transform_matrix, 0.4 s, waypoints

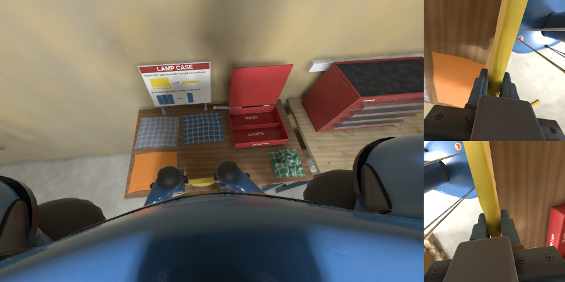R 239 -74 214, 10 0 -99, 99 0 10, 24. L 240 125 215, 10 -1 -99, -99 -1 -10, 24. Base. Head -6 63. Camera 93 -6 920, 45 -5 -89, -10 -99 0
right matrix: -0.004 0.995 0.104 0.239 1.000 0.004 0.002 -0.074 0.001 0.104 -0.995 0.214; gripper: 0.024
left matrix: 0.004 -0.995 0.104 0.240 -1.000 -0.005 -0.006 0.125 0.007 -0.104 -0.995 0.215; gripper: 0.024
base: 0.000 0.000 0.000
head: -0.102 1.098

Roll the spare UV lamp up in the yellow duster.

right matrix: -0.004 0.993 0.121 0.247 1.000 0.004 0.000 -0.074 0.000 0.121 -0.993 0.210; gripper: 0.019
left matrix: 0.013 -0.992 0.126 0.248 -1.000 -0.014 -0.007 0.126 0.009 -0.125 -0.992 0.210; gripper: 0.020
